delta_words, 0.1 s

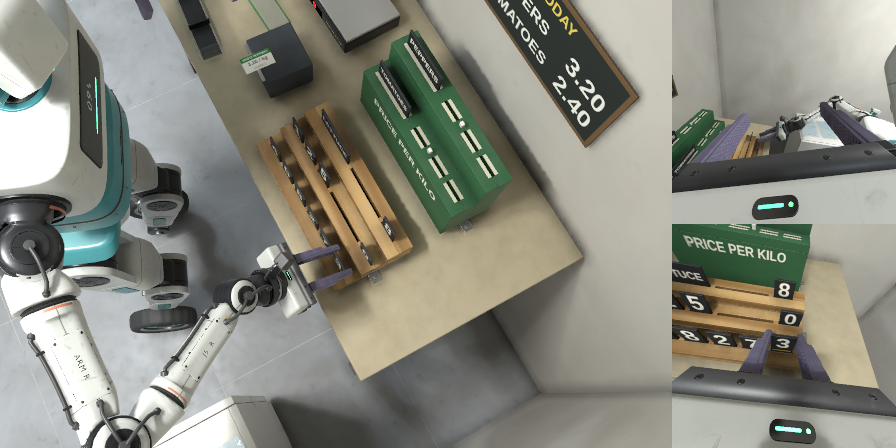R 24 1234 261, 70 61 37, 47 0 -88, 44. L -199 796 558, 42 20 -88, -81 -35 -47, 128. Base. Camera 1312, 1 96 27, 100 -2 0

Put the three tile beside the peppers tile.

R right 5 up 38 away 4 tipaway 0 close 11 L right 0 B500500500
